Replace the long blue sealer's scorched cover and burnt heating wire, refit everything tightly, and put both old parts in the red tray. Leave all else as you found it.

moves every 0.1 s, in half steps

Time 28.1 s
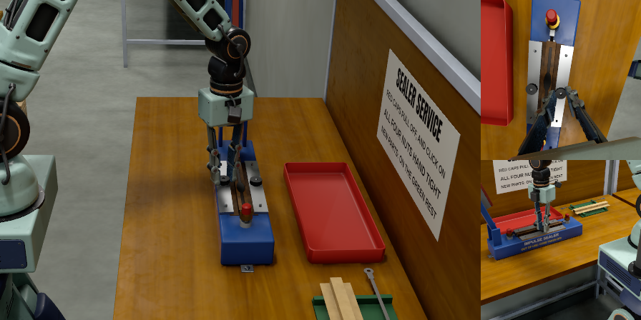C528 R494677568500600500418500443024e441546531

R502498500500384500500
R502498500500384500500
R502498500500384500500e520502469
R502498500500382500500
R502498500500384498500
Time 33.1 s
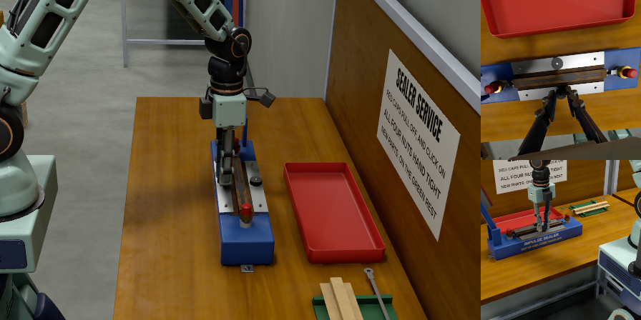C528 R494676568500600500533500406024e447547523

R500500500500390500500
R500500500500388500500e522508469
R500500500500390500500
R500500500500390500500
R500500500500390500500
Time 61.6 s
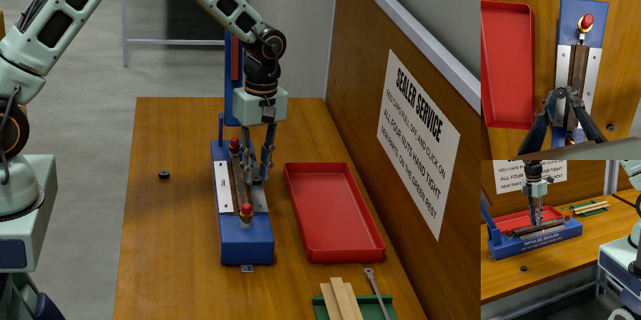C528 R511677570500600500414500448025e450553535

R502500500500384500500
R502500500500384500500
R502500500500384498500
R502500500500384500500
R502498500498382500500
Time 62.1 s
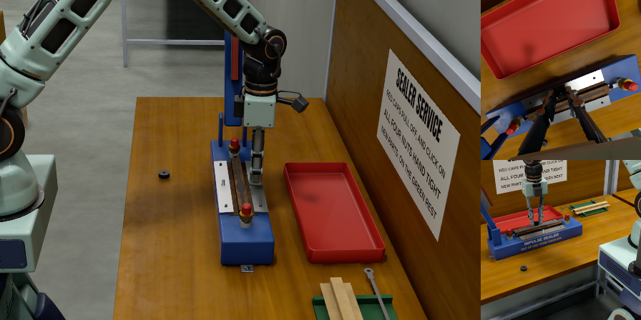C528 R511677570500600500507500400025e455554527

R502498500498382498500
R502498500500382500500
R502498500500384500500
R502498500500384498500e520510467
R502498500500382498500
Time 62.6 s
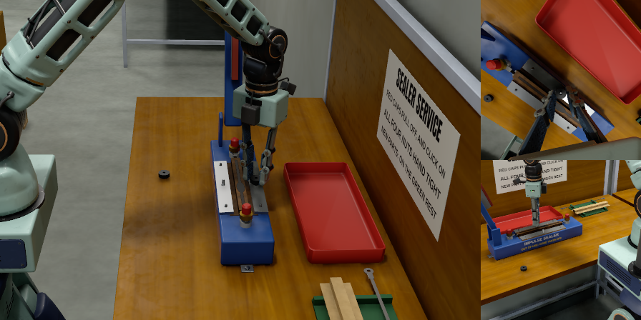C528 R511676570500600500592500462025e460556519

R502498500500384500500
R502498500500382498500
R500498500500384498500
R500498502500382500500
R500498500500382500500
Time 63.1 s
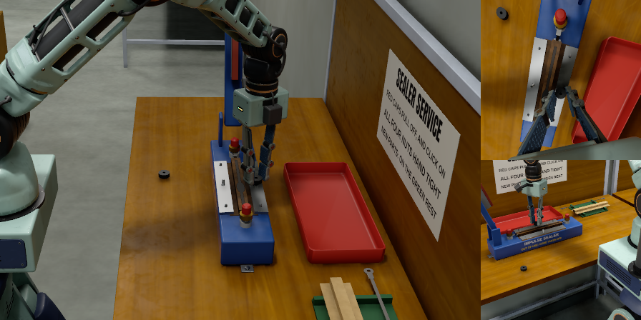C528 R511676570500600500576500565025e465560511

R500498500500382500500
R500498500500384500500e524526465
R500498500500384500500
R500498500500390500500
R500498500500432500500
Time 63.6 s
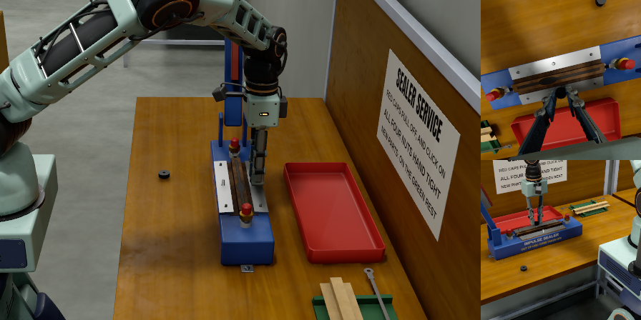C528 R511676570500600500478500598025e471566502

R500498500500476500500
hold
hold
R500498500500520500510
R500498500500542500508
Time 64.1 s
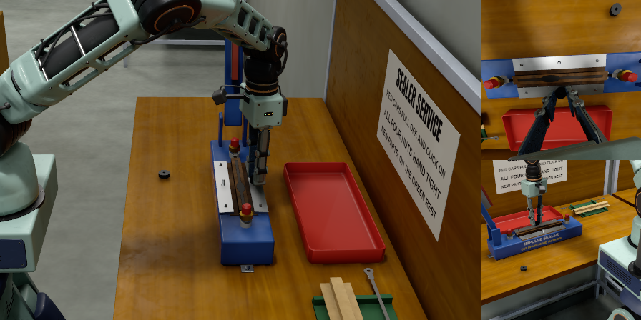C528 R511676570500600500473500596027e471567502

R498500500500572500500
R498502500500596500500
R500500500500606500500
R500500500500608500500
R500500500500610500500
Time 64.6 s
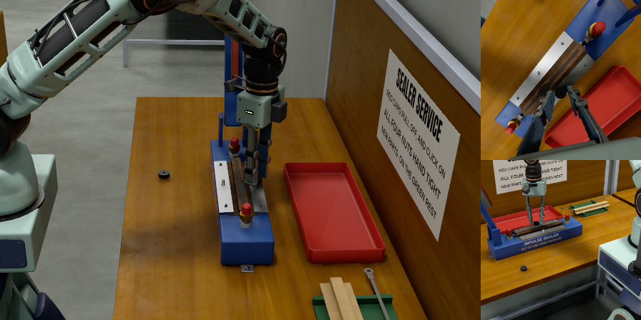C528 R511676570500600500556500583033e466561509

R500500500500610500500e481484525
R500500500500608500500
R500500500500610500500
R500498500500610500500
R500498500500612500500
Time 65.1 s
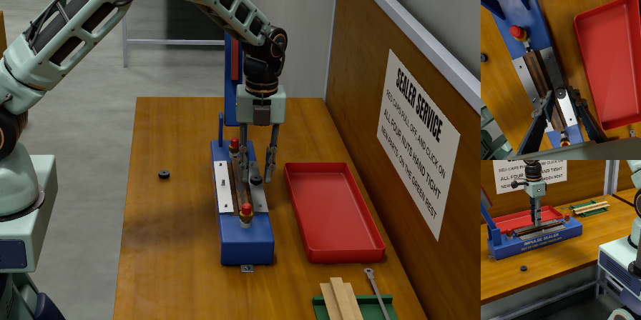C528 R511676570500600500600500493033e461557517

R500500500500610500500
R500500500500610500500
R500500500500608500500
R500500500500610500500
R500500500500610500500
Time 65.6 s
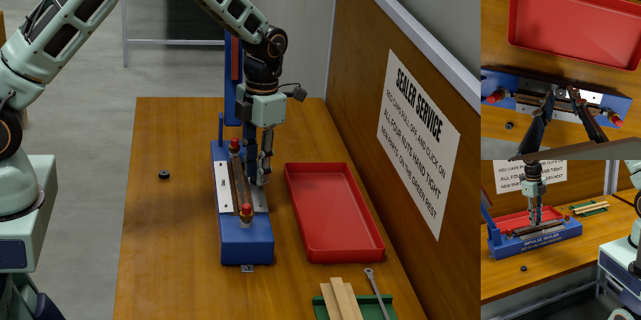C528 R511676570500600500545500411033e456554525

R500502500500602500500
R500500500500564500500
hold
hold
R500500500500500498500
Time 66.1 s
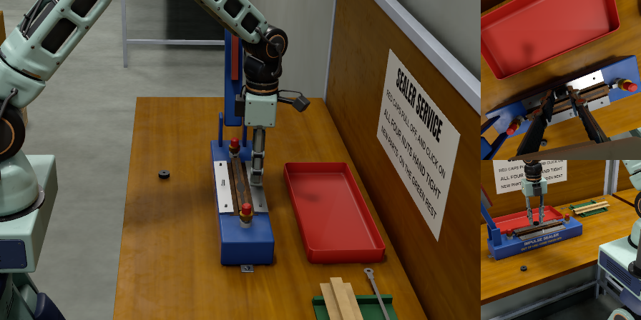C528 R511676570500600500497500400033e454554528

hold
hold
R500502500500480500467
R500502500500456502500
R500500498500428500500e516506473
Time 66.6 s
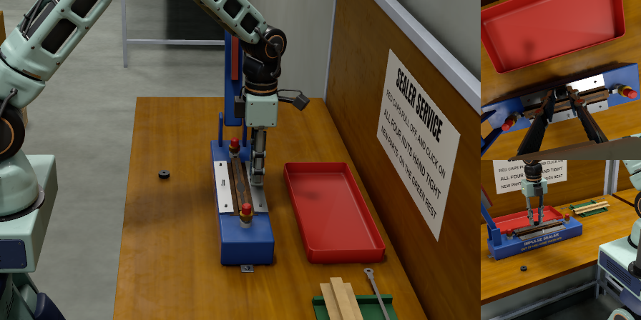C528 R511677570500600500513500401025e455554527

R500498500500404500500
R500498500500394500500
R500500500500390500500
R500498500498390500500
R500498500498388500500
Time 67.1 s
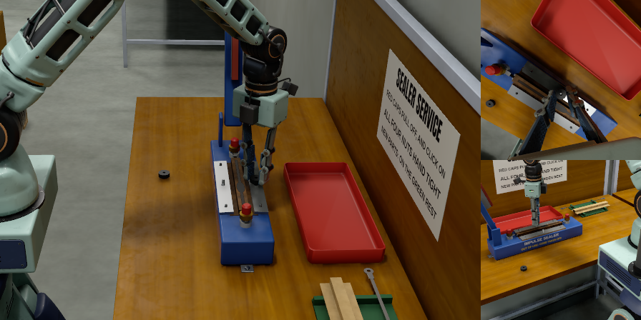C528 R511676570500600500589500455024e459556519

R500498498500390500500
R500498498500392500500
R502498498500390500500
R502496500500390500500
R502496500498388500500
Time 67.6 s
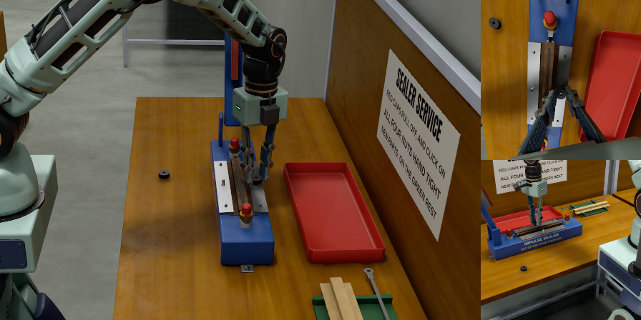C528 R511676570500600500584500554024e464559512

R502496500498390500500e522520467
R500496500500390500500
R500500500500392500500
R500500500500392500500
R500500500500396502500
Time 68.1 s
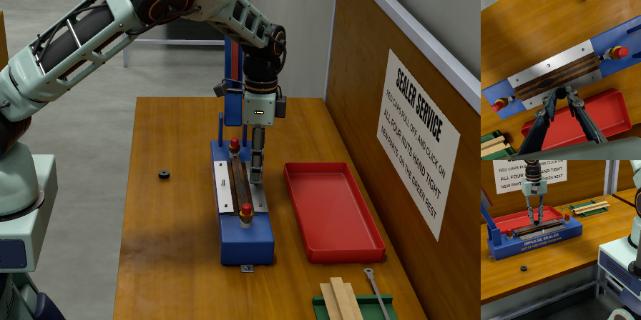C528 R511675570500600500496500600024e470565503

R500500500500436500500
hold
R500500500500498500500
hold
R500498500
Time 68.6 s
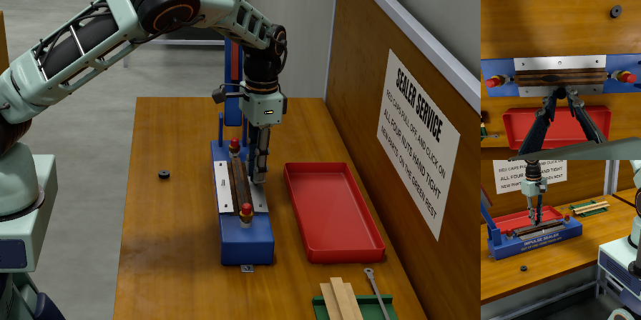C528 R511675570500600500468500595024e471567501

R500488500
R500478500500502500500
R500466500500506500500
R498458502500512500500
R487458513500518500500
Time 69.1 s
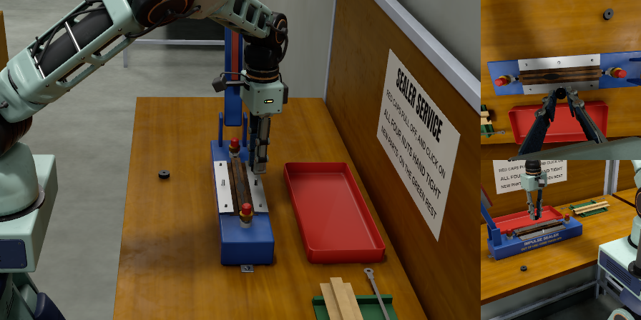C528 R511668570500600500473500596024e468563501

R473466524500524500500
R456490539500526500500
R445516549500528500500
R437532556500528500500
R435536558500526500500
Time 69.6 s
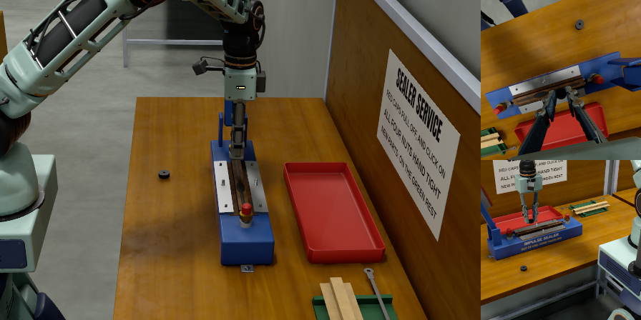C528 R499668581500600500497500600024e464559509

R437534554500524500500
R441532551500524500500e500506542
R443530551502524500500e500508542
R445530549502522502500e497506544
R446528545500522502500e495506546
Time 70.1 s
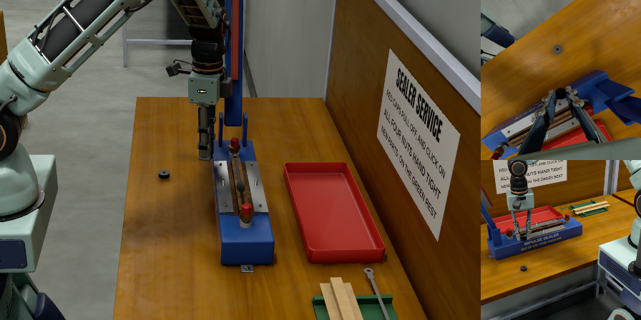C528 R483677595500600500520500598024e463560522

R450528543500522500500
R454526541500520500500
R456522539502516500500
R460520536502516500500
R464520534500516500500
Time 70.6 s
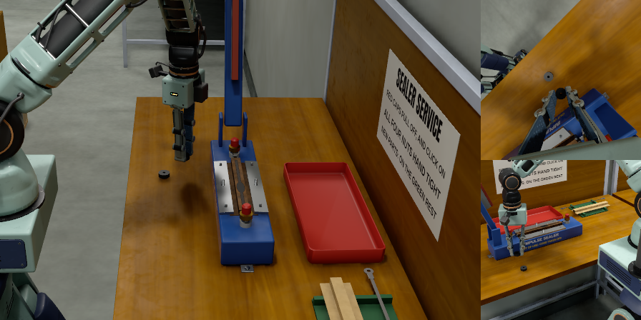C528 R470684606500600500537500593024e461562535

R466518532500514500500
R468518528500512500500
R471516524502512500500
R473516524502512500500
R477516519500510500500
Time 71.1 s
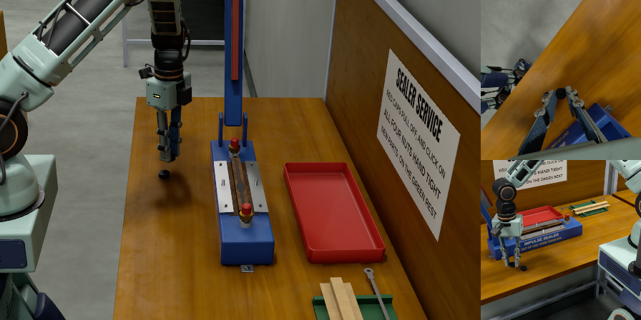C528 R461688613500600500548500587024e459564543

R481516517500508500500
R487516511500508500500
R494516506500506500500
R498516504502504500500
R500512502
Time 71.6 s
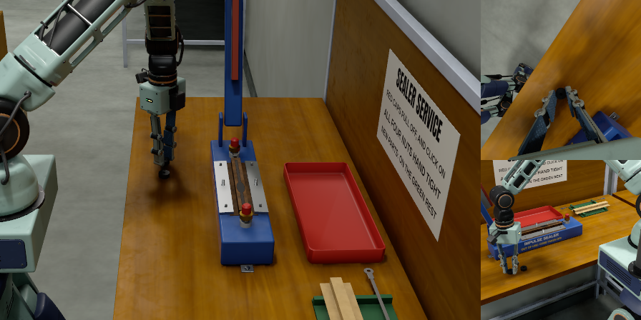C528 R458693616500600500554500584024e458567548

R500508498
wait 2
R500500500
hold
R500500500498500500510
hold
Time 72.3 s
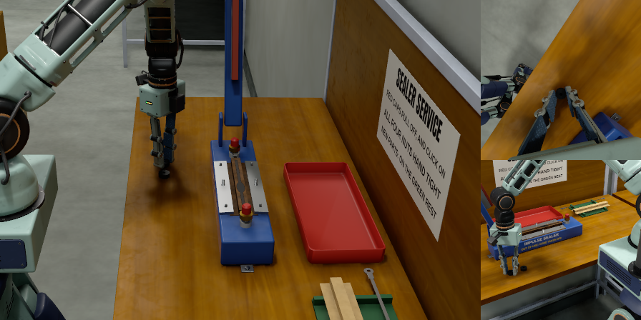C528 R458694616500600500554500584025e458567548

hold
hold
R500492500500502500500
R500474500
R504458496502508500500
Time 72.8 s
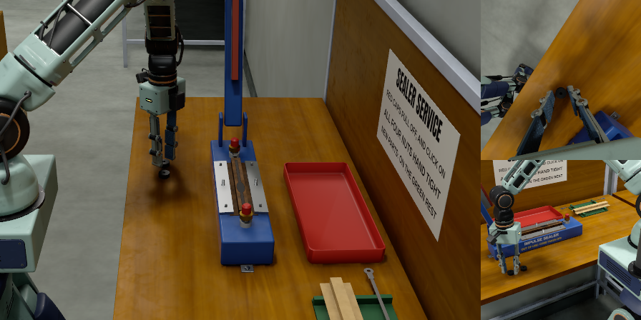C528 R458691616500600500555500584034e458566547

R511446487502518500500
R526450470500524500500
R547462449498530500500
R560472434500534502500
R568474428500534502500
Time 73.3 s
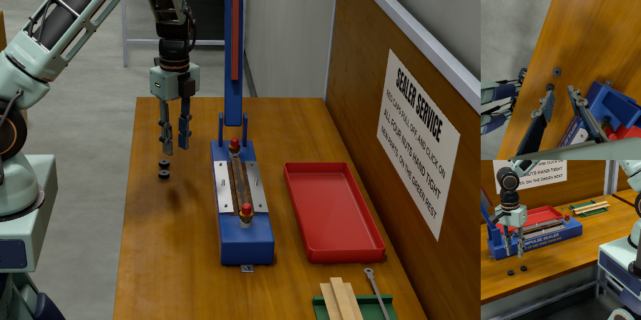C528 R468680606500600501573500568034e455557536

R570476426500534500500
R570478426498534500500
R570478426498534500500
R568478428500534500500
R568478428500534500500
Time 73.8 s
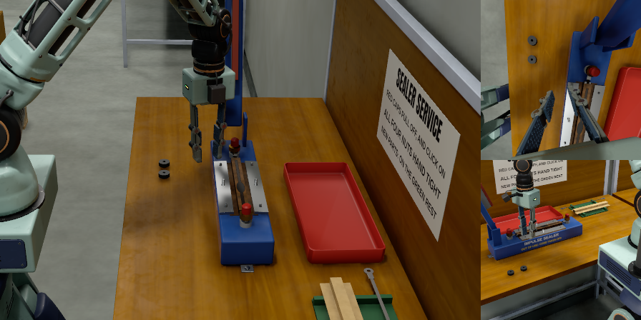C528 R487673586500600501591500541034e454552522

R564478430498532500500
R559484439498528500500
R551490447500526498500
R540502460500524498500
R523518477498520500500
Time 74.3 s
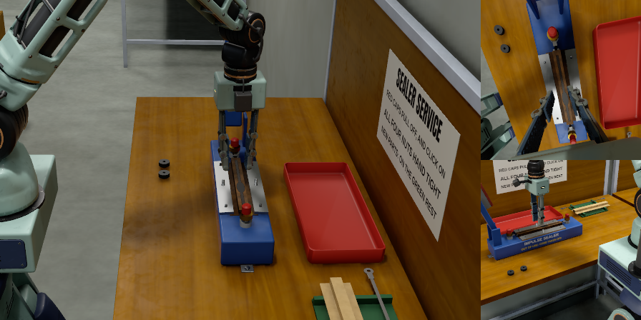C528 R501670570500600501599500516034e454551515

R511524489498514500500
hold
hold
R498500500
hold
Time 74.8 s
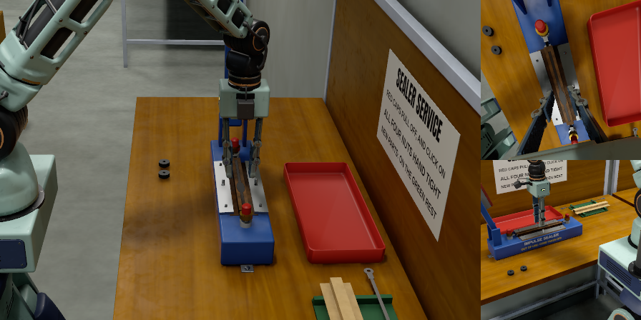C528 R503673569500600500600500510034e455552515

R500500500500500500493
hold
hold
hold
R500506500
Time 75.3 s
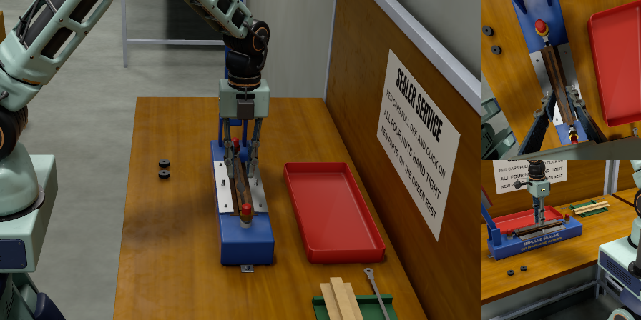C528 R503673569500600500600500510027e455552515

R498520500
R498526500e514512497
R498522500
R500514500
R500508500
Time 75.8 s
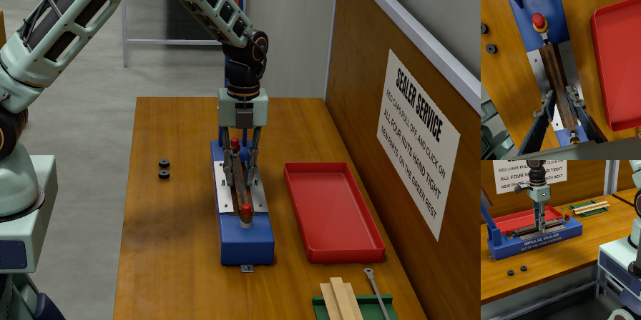C528 R502678569500600500600500510027e458554516

R500502500
hold
hold
R500500500500500500473
hold
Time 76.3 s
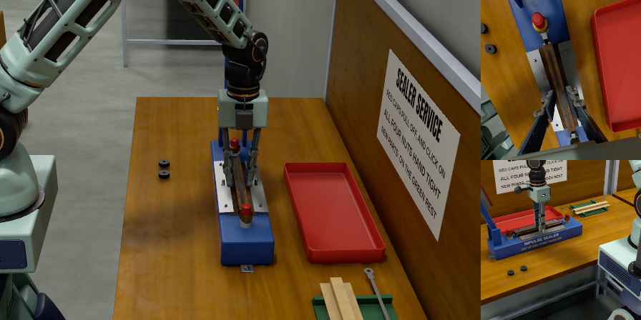C528 R502678569500600500600500510027e458554516

hold
hold
hold
hold
hold
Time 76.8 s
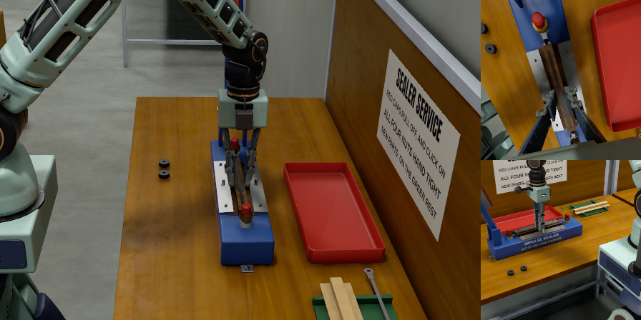C528 R502678569500600500600500510019e458554516

R500496500
R500490500
R500486500
R500486500
R500488500
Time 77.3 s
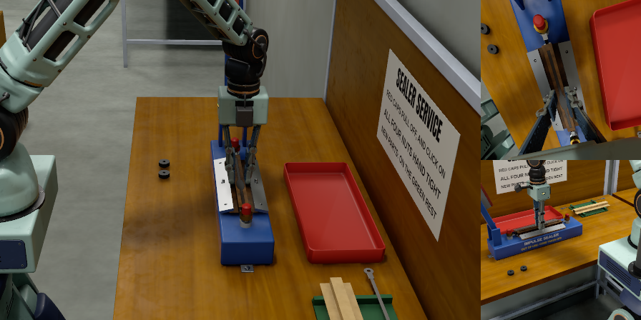C528 R502677569500600500600500510019e457553515

R500490500
R500492500500502500500
hold
R500498500500504500500
R500498500500506500500
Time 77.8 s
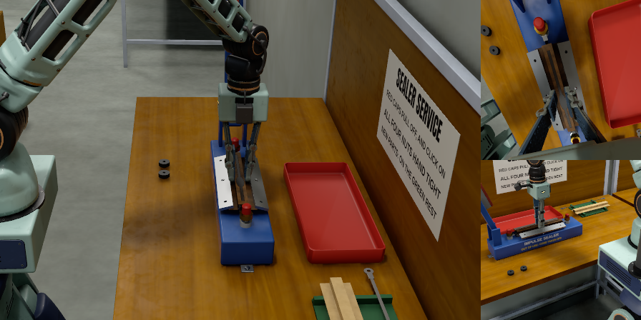C528 R502675569500600500600500508019e456553515

hold
R500496500
R500494500
R500494500
R500496500500498500500
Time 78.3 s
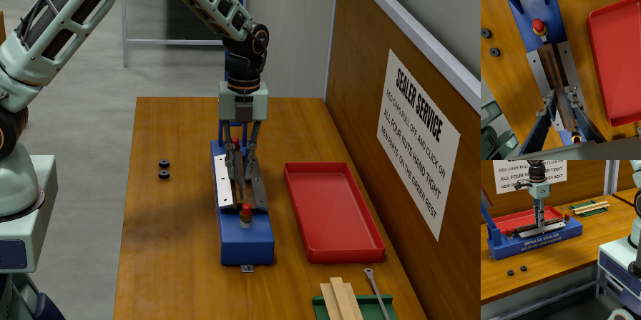C528 R502674569500600500600500506019e456552515

R500498500500494500500
R500498500500490500500
R500500500500490500500
R500500500500492500500
R500502500
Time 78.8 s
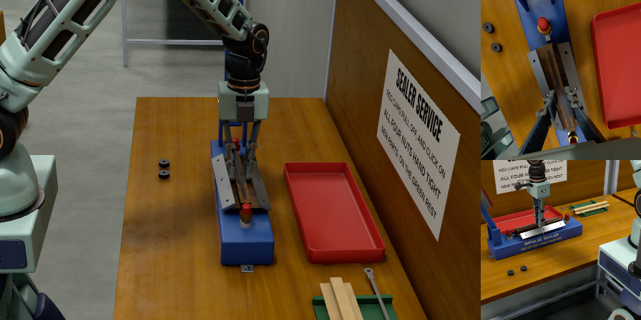C528 R502674569500600500599500513019e456553515

R500504500500498500500
R500508500
R500506500
R500504500500502500500
R498502500500504500500
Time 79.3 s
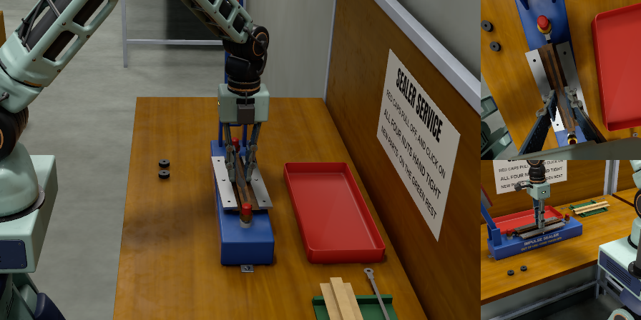C528 R503676569500600500599500513019e457553515

R498500500500506500500
R500500500500506500500
R500500500500504500500
R500502500
hold
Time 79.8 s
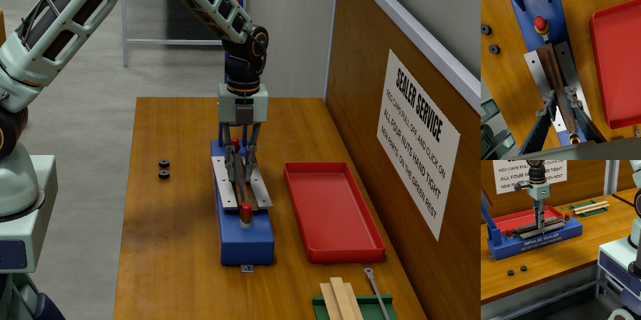C528 R502676569500600500600500510019e457553515

hold
hold
R500500500500502500510
R500500500500502500505
R500500500500500500500
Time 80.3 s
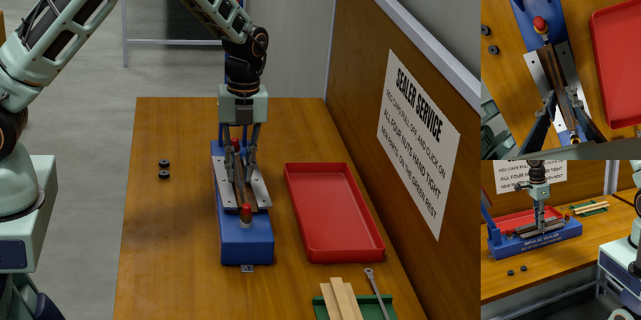C528 R502676569500600500600500509025e457553515

hold
R500494500
R498480498500498500500
R486474499500496500500
R468482498500494500500
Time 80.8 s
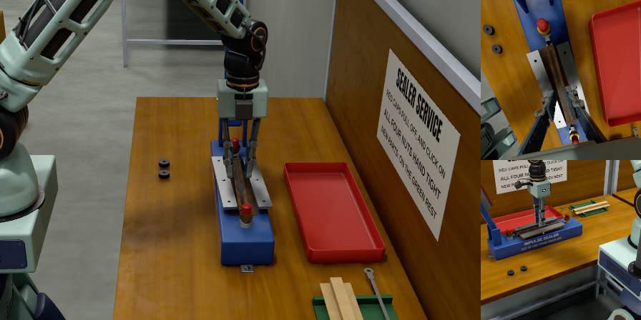C528 R501673569500600500599500511025e454551514

R460496498500492500500
R468506498500492500500
R480508497
R490506499500498502500
hold
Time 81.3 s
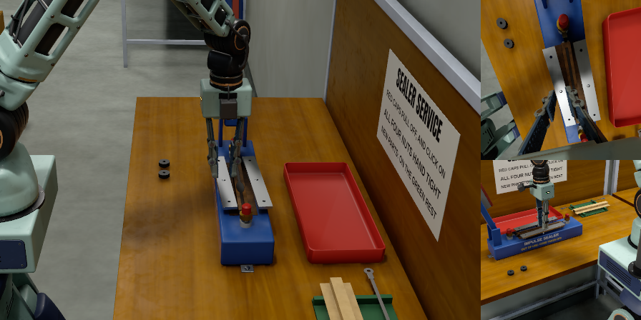C528 R494673568500600500599500516025e451549514

hold
hold
R500500500500500500513
hold
hold
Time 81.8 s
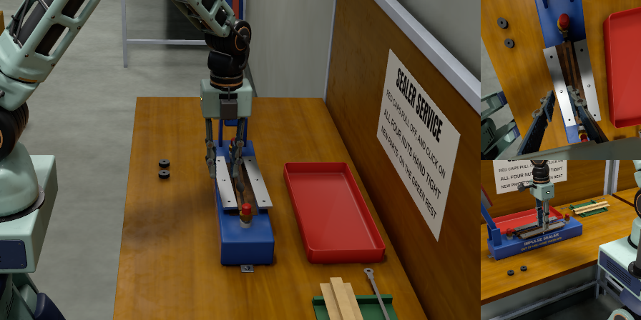C528 R494673568500600500599500516037e451549514

hold
R500504500
R500514500
R500520500
R502518500
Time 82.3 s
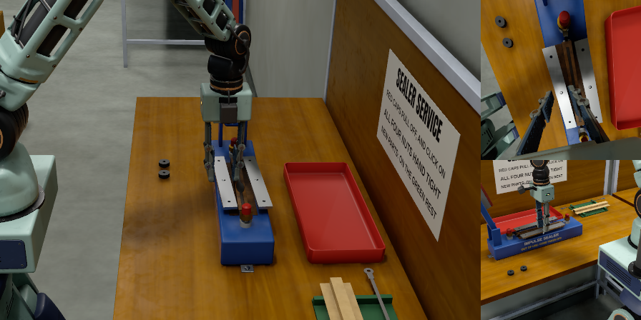C528 R494676568500600500599500516038e452550514

R502510500
R500504500
hold
hold
R500502500500500500462
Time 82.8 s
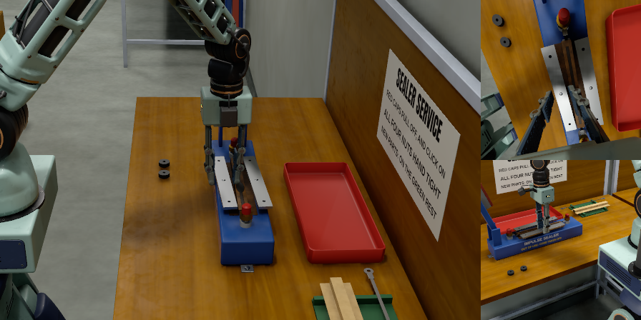C528 R494677568500600500599500516038e453550515

hold
hold
hold
hold
hold
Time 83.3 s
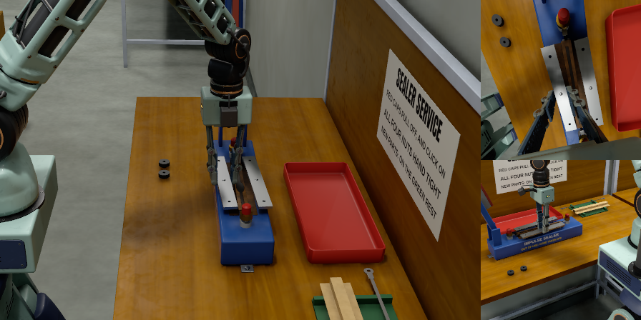C528 R494677568500600500599500516028e453550515

R498500500
R498490500
R500480500
R502466500
R498458500
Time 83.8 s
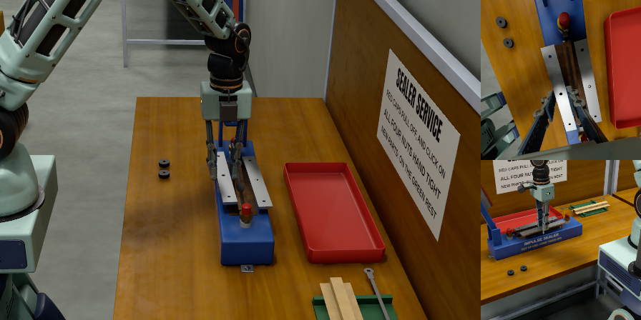C528 R494673568500600500599500516027e451549514

R478474497500502500500
R460498496
R448522495500502500500
R446536497500504500500
R448542497
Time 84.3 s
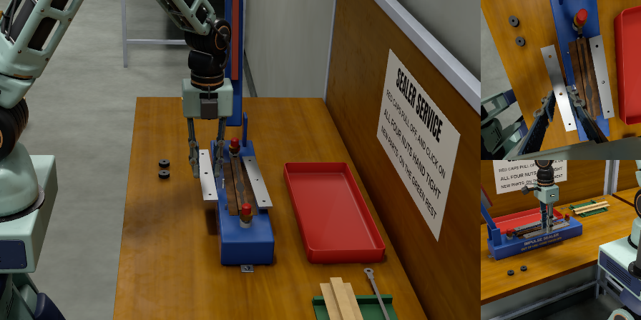C528 R484674567500600500599500514027e445545514

R452538495500502502500
R456536495500502502500
R458534494500504500500
R460532496
R464528498500502500500
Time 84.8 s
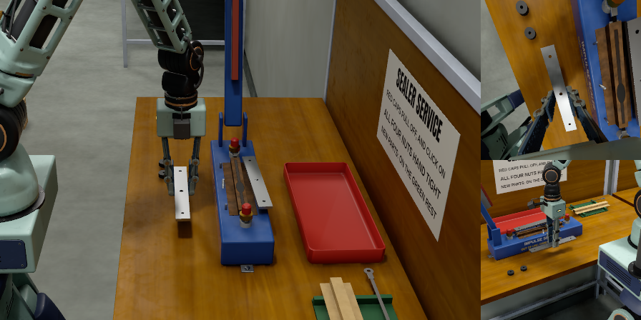C528 R472684566500600500599500511027e444545518

R468528496
R472526498
R474522497500502500500
R478520497
R486520499
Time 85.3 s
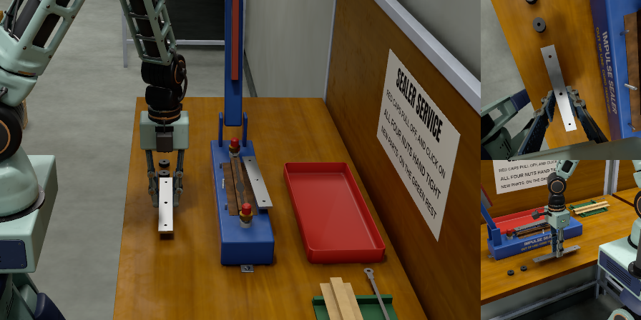C528 R464691565500600500600500510027e445546522

R494520498
R496518500
R498514500
hold
hold
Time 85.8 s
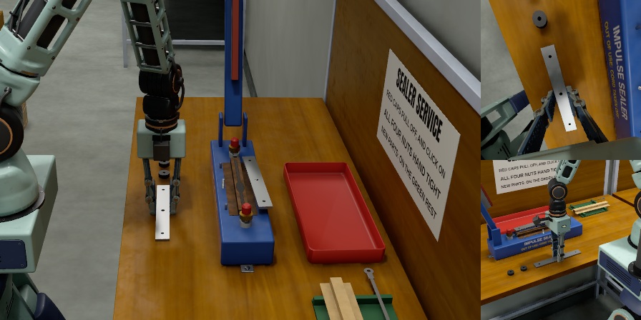C528 R463695565500600500600500510027e447548525

hold
R500500500500500500512
hold
hold
hold
